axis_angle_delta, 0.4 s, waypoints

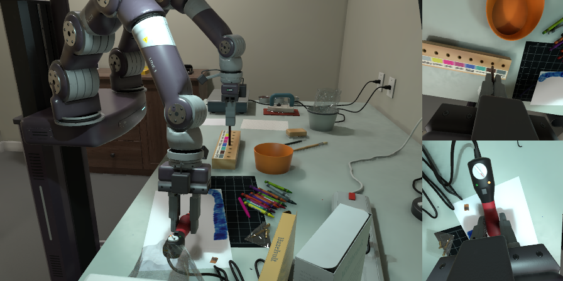R 406 -465 55, -1 -18 -98, -100 1 0, 28. L 461 -25 141, 0 1 -100, 1 -100 -1, 7. Base. Camera 539 -1031 442, -13 93 -34, 99 13 -1

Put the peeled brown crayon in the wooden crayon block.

right position: -0.1 -1.7 0.6; rotation: -0.99 -0.01 0.13 4.0; gripper: 1.9
left position: 0.0 0.0 0.0; gripper: 0.4
base: 0.0 0.0 0.0
